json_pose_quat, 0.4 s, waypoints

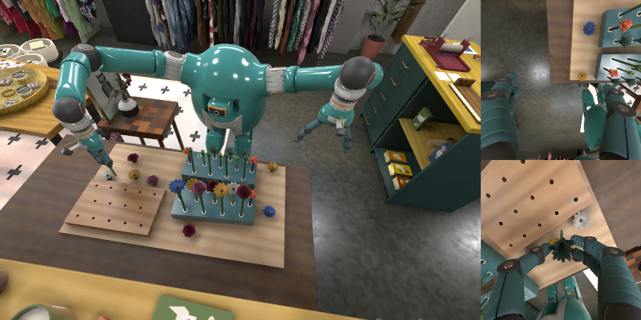R 544 -331 165, 0 0 -100, -46 -89 0, 28, tips 0 -22 145, 12 23 146, -12 23 146. L 426 395 324, 0 0 -100, 0 -100 0, 126, tips 0 75 145, 12 -74 147, -12 -74 147. Base. Camera 934 208 823, -61 -8 -79, -19 98 5
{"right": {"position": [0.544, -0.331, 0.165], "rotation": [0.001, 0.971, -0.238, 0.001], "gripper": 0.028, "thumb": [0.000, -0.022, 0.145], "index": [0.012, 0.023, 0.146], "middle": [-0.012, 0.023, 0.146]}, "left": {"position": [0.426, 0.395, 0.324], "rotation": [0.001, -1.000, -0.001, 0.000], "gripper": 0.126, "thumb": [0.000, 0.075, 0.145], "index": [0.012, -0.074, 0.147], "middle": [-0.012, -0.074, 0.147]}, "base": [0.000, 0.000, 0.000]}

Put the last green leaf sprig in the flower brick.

{"right": {"position": [0.456, -0.210, 0.186], "rotation": [0.000, 0.974, -0.226, -0.003], "gripper": 0.013, "thumb": [0.000, -0.015, 0.143], "index": [0.012, 0.016, 0.144], "middle": [-0.012, 0.018, 0.144]}}
